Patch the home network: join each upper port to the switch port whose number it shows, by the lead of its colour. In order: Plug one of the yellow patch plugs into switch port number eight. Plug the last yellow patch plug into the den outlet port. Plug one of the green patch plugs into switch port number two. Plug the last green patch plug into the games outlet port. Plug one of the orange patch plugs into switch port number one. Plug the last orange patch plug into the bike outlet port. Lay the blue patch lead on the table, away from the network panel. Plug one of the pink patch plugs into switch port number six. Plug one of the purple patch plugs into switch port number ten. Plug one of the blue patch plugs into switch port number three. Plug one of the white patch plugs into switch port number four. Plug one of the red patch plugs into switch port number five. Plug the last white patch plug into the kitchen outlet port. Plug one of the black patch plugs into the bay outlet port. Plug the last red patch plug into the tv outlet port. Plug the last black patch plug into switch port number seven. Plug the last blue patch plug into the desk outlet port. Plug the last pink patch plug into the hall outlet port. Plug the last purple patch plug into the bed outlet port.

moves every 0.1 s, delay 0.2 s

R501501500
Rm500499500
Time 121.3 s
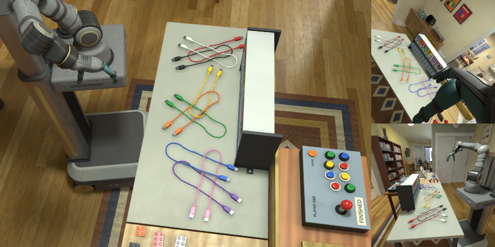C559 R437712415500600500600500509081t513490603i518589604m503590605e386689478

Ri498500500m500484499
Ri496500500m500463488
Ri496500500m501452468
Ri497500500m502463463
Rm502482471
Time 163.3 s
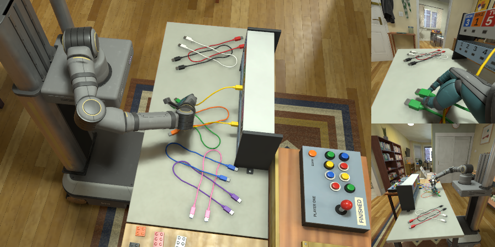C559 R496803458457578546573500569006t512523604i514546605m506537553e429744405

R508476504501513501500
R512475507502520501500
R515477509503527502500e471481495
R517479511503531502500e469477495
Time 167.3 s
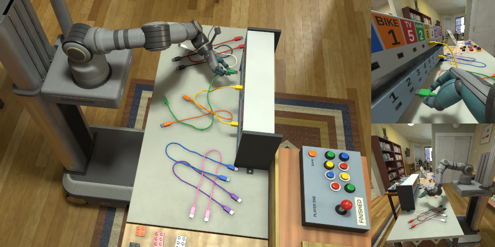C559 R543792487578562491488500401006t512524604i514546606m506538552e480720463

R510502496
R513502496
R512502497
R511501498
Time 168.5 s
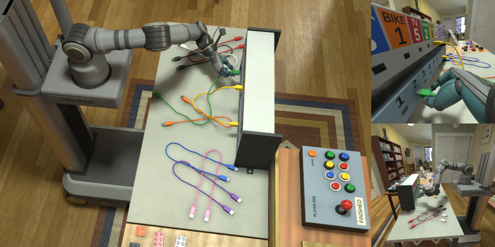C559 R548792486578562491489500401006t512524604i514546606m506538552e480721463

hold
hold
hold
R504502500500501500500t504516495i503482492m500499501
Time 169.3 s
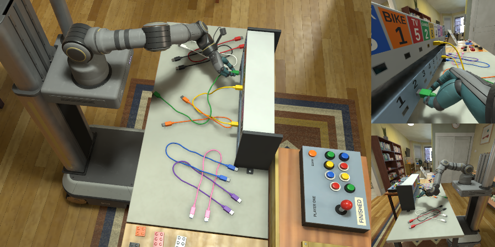C559 R548792486578562489486500401004t512525604i514546605m506537553e481722465

R510502502500508500500
R512502501500507500500m500501499
R513502501500507500500
R514502501500507499500
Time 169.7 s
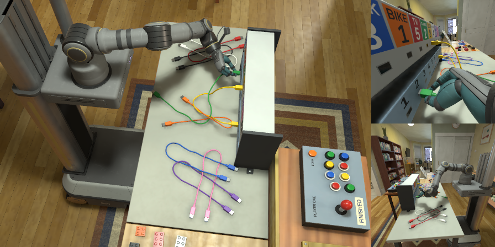C559 R549793486576562481476500403003t510526603i513546606m506537553e481725469

R514502501500506499500t507531486
R513502501
R514502501500502500500
R515503501
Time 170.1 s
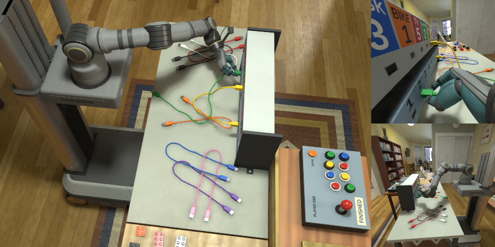C559 R551792486575562476470500405002t507528602i513548606m506538552e482728472

R514503500
hold
hold
hold
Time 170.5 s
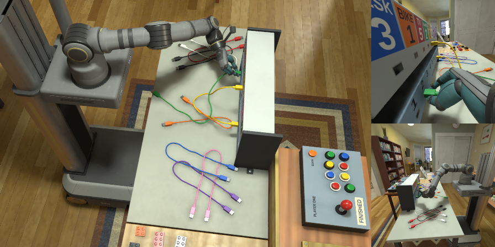C559 R552792486574562475469500405001t505530602i513549606m506538552e482729473

hold
R504503500t507518493i505474488
R499503501t502504499i501493498
R498503501t500499500i500501500
Rt500499500i500501500
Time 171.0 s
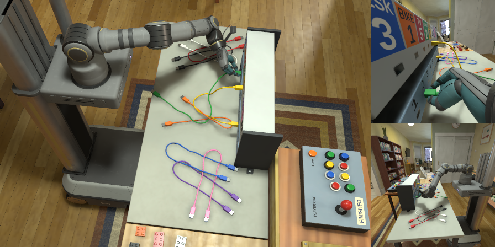C559 R552792486574562475469500405002t505530602i513550607m506538552e482729473

Rt500498500i500501500
R500501501t500498500i500501499
R499499501t501492501i499507499m500500502
R497495502t504489502i499511498m500498504
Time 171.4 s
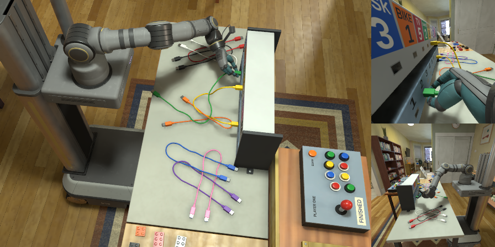C559 R552792487575562476469500405006t505527602i513553607m506538552e482728472

R491489504t506492502i500509498m500499507e499485490
R485483506t505497501i500503499m500499503
R476478507t504500501m500500505
R468475507i500498501m500500504e493463489
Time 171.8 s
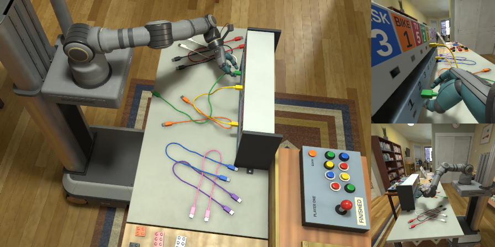C559 R548788488575562476469500405018t511519604i512562605m506537558e481725471

R460475506e490456493
R457477505e486452499
R463483504e485456504
R472488502e486463507
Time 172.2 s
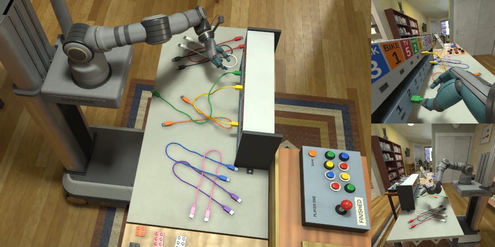C559 R537781490575562476470500405017t512519605i512560606m506537562e479715469

R484494501e490475506
R493498500
hold
hold
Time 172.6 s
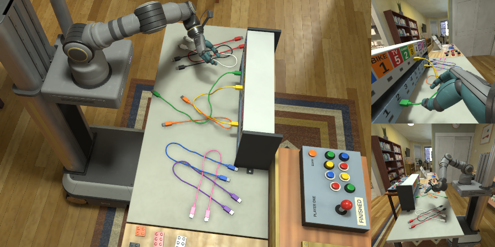C559 R529777491575562476469500405017t512519605i512560606m506537562e476707470

hold
B496499500
B483498500
B468496500
B459495500
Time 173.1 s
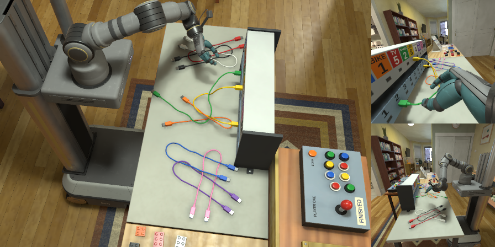C559 R529778491575562476469500405017t512519605i512560606m506537562e474706471

B461495500
B473497500
hold
hold
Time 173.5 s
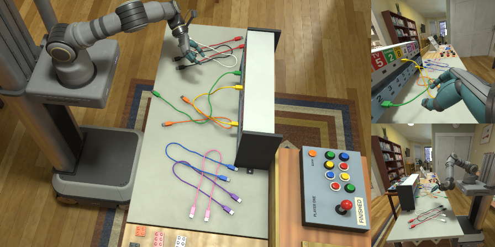C559 R511777491575561476469500405017t512519605i512560606m506537562e458707471

hold
hold
hold
hold
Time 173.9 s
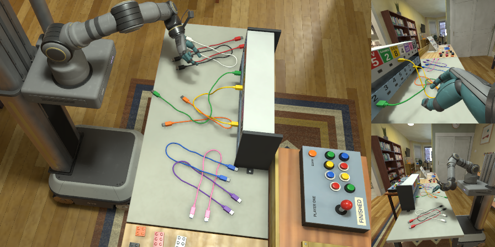C559 R512777491575562476469500405017t512519605i512560606m506537562e458707471

hold
R500502498500497500500
R498503496500493500500
R496505492500485500500
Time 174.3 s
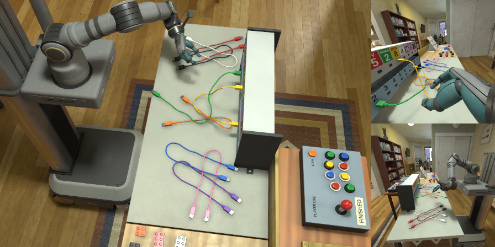C559 R511777491575562476470500405017t512519605i512560606m506537562e458706470

R493507489500477500500
R490508486500471500500
R489509485500468500500
R488510484500466500500
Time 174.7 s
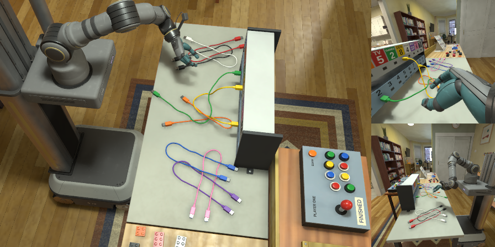C559 R509778489579561492490499400017t512519605i513560606m506537562e455701465

R488510484500466501500e475472472
R488510485501465501500
R488510485501466501500
R488510486501465501500
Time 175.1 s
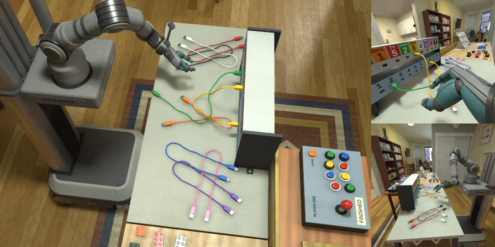C559 R505781485576561521528499404017t512519605i513560606m506537562e448693456

R488510486500465500500
R489510486500465500500
R489510486500465500500
R490510486500465500500
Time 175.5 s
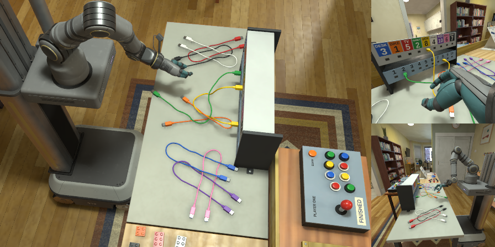C559 R501783481563561548561499421017t512519605i513560606m506537562e441689447

R490510486500465500500
R490510486501464500500
R490510486501463500500
R490510485500463500500
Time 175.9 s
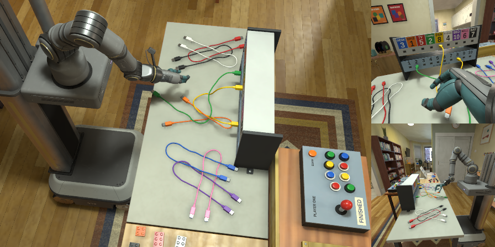C559 R497786478540560569586500450017t512519605i513560606m506537562e435689437

R491510485499464500500
R492510485499465500500
R491511486499465500500
R491511487500464501500
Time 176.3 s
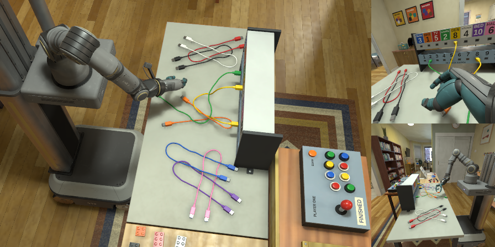C559 R493788474511560579599499486017t512519605i513560606m506537562e431694427

R490511488500464501500
R490511489500464501500
R490511488499464501500
R490510489499464501500e517515506
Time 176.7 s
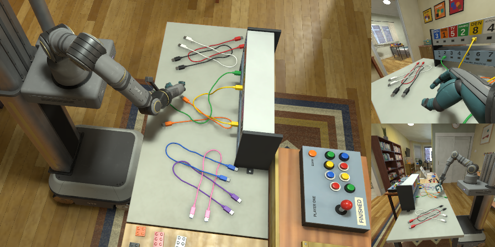C559 R489791470481560578597499525017t512519605i513560606m506537562e437700427

R490510489499465501500
R491512490500467501500
R492514491500470501500
R494518493500476501500
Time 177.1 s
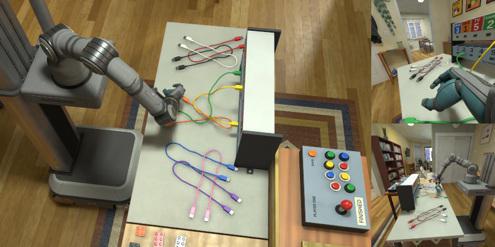C559 R484794467453561564580500559017t512519605i513560606m506537562e444707430

R497521495500483500500
R499520497e508510505
R501516498500496500500e505503505
R502511499
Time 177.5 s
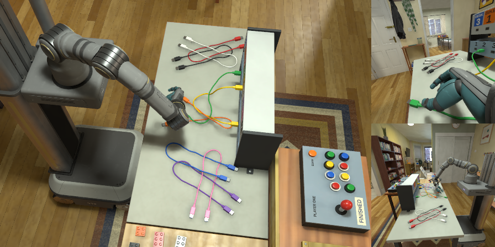C559 R482799465440560552565500576017t512519605i513560606m506537562e449715432

hold
hold
hold
hold
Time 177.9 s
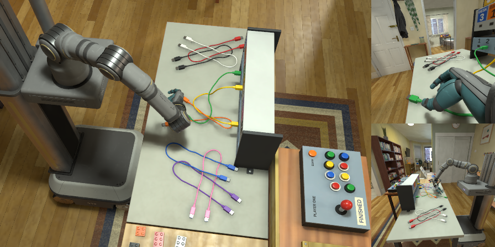C559 R482802464439560552565500576017t512519605i513560606m506537562e451717433

R497505503t500502499i500497499
R492508507t501506499i501493499m500500499
R484514514t500501500i500498500m499500501
R479519518t501504499i501496499m499500500
R480522518t500500501i500501500m500500501
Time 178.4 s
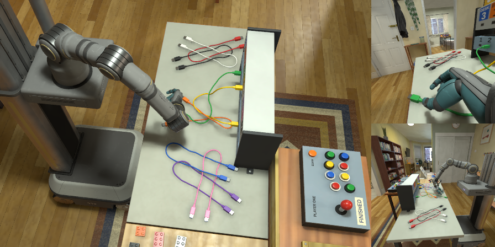C559 R479803466439560552565500576011t513522604i513556605m506537561e450716433

R484522515t500502500i500497500
R490519509t500505499i500494499m500500498
R494515505t500499500i500501500m500500501
R498510502m500500501
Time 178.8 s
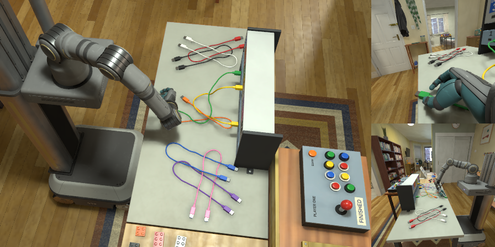C559 R473809472439560552565500576009t513524604i513554605m505537562e451718433

Ri499505501m500500501
hold
Rt500502500i500499500
Rt500505500i500495500
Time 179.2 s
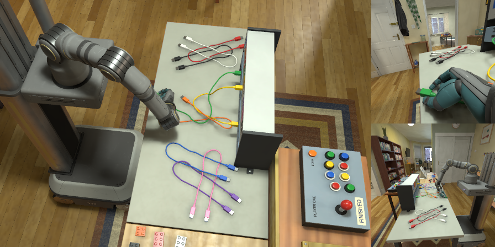C559 R472812472439560551565500576012t513522604i513557605m505537562e451719433

hold
Rt500504500i500496500
Rt500504500i501495500
Rt500499500i500499500
Rt500504499i501495499m500500499
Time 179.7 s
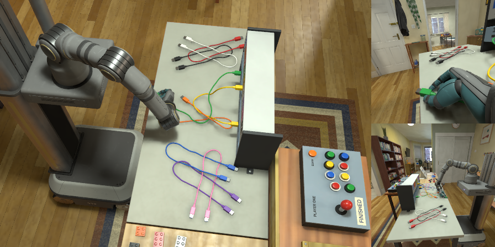C559 R472811472439560551565500576005t513527605i513552606m505537562e451719433

Rt500508497i501491497m500500497
R501501499t501511496i502490496
R501495499m500500497
R502487499t501511497i501490497m500500497
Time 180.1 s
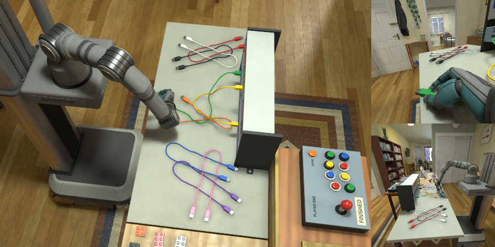C559 R472811472439560551565500576004t513527604i513551605m505537561e451719433

R502481500
R502481500m500500497e490475499
R502486500i502489496e491480498
R502493499
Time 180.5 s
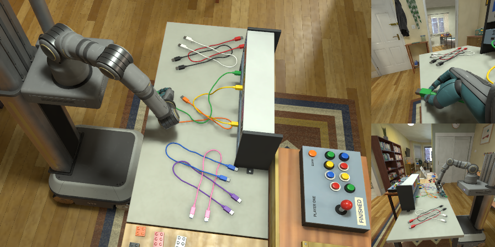C559 R472807472439560551565500576003t513528604i513551605m505537557e450714434

Rm500500498
hold
hold
R502496499500501500500m500501498
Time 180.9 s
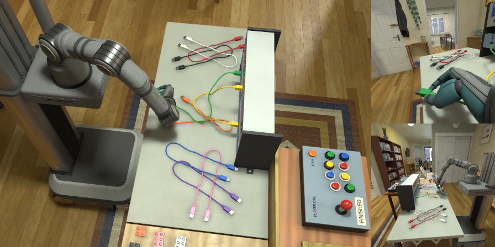C559 R472804473439560551565500576003t513528604i513550605m506537555e449712433

R504490499500503500500
R508483497500509500500
R513479496500516500500
R519479495500525500500
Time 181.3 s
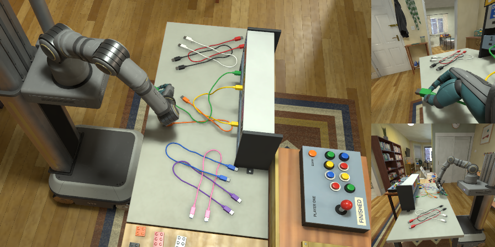C559 R473801472441560553567500574004t513528604i513550605m506538553e448710433

R523480494500531500500
R525482494500534500500e469469490
R526483494499535500500
R526484494499535500500
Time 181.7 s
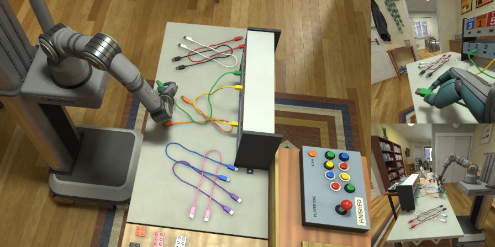C559 R480794471459561568586500551004t513528604i513550605m506538553e442702431

R525484494499535500500
R525484494499535500500
R524484495499536500500
R525484496499536500500
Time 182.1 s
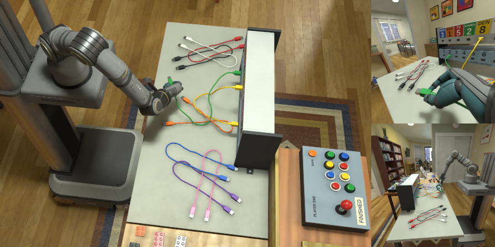C559 R489788470488562578599500515004t513528604i513550605m506538553e434694430

R525484496499536500500t502511497i501490497
R525484496499536501500
R525484496499536501500
R525484497499536501500
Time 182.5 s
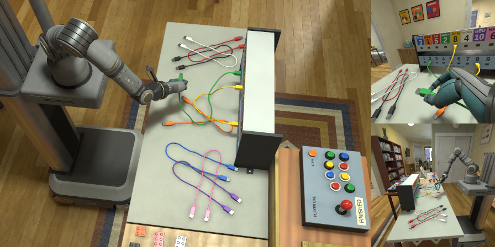C559 R497782469519563576597500476004t513528604i513551605m506538553e429688433

R526484496499537501500
R526484496499537500500
R527484497499537500500
R527483497499537500500
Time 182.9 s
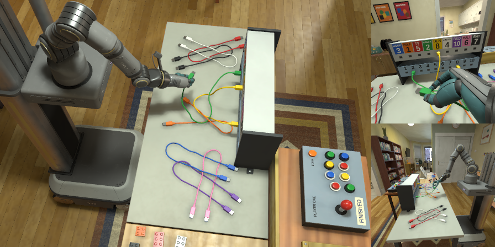C559 R506777468546564562580500440003t514528604i513551605m506538553e430681444

R527483498499537500500
R528482499500537500500
R528483499500537500500
R528485500500537501500
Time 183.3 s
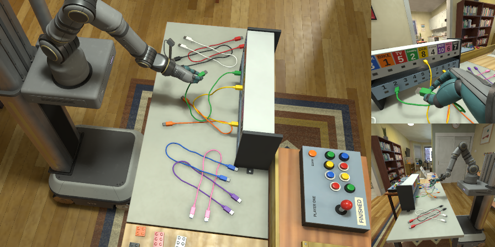C559 R516770466568564536547500412003t514528604i513551605m506538553e432679457

R528488500500536501500
R528493501500535502500
R529498500500533502500
R531506499501526502500e527523508
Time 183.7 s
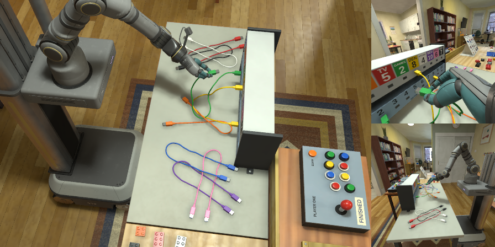C559 R524766465576564511514500401003t514528604i513551605m506538553e439682464

R533512498501518501500
R532513497
R530510496500505500500
R524506497
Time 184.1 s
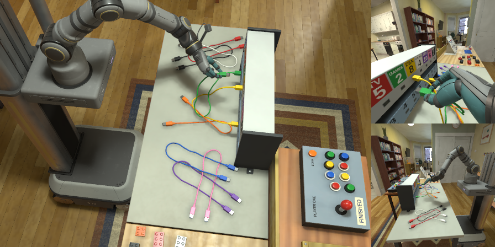C559 R534768464575566493490500400003t514528604i513551605m506538553e449691466

R518503498
R512502499
hold
hold
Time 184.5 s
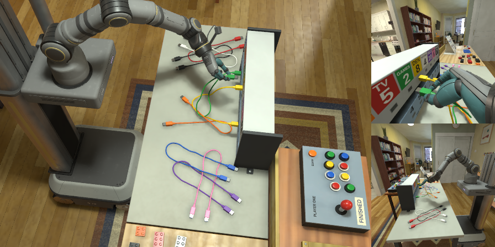C559 R540769464575566491488500401003t514528604i513551605m506538553e452696467

hold
hold
R507501500
R511502500
R514502500
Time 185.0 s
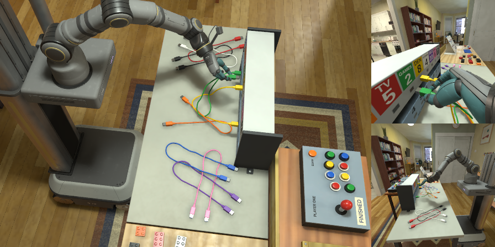C559 R540769464575565491489500401003t514528604i513551605m506538553e452696467

R513502499
R512501499
R510501499
R508502499t500510497i502488496
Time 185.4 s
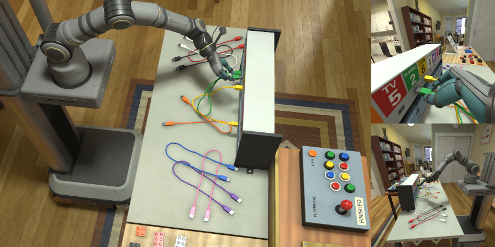C559 R544769464575566491489500401003t514528604i513551605m506538553e454699467

hold
hold
hold
hold
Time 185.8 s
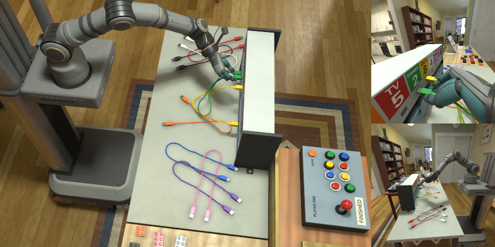C559 R545769463575566491488500401003t512529604i513551605m506538553e455699467

R505501501500501500500t503518493i504481492m500500501
R507501501500505500500t504528486i506471484
R510501502500507500500t505531484i505468481
R511501503500508500500i500468480
